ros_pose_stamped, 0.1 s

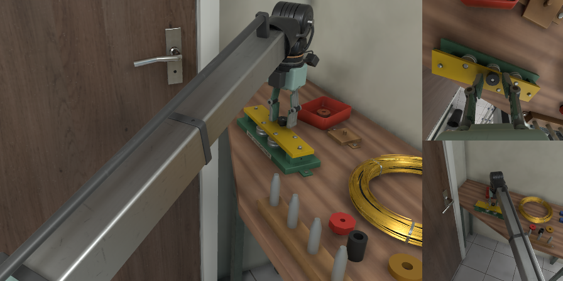R 833 578 67, 0 0 -100, 41 -91 0, 38. Base. Camera 355 -196 519, 31 81 -50, 93 -36 0
pose: {position: {x: 0.8330, y: 0.5779, z: 0.0673}, orientation: {x: -0.978, y: -0.208, z: 0.001, w: 0.000}}
gripper: {position: 0.0382}
base: {forward: 0.0000, left: 0.0000, turn_left: 0.000}

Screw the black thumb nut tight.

pose: {position: {x: 0.8329, y: 0.5778, z: 0.0673}, orientation: {x: -0.978, y: -0.208, z: 0.001, w: 0.000}}
gripper: {position: 0.0003}
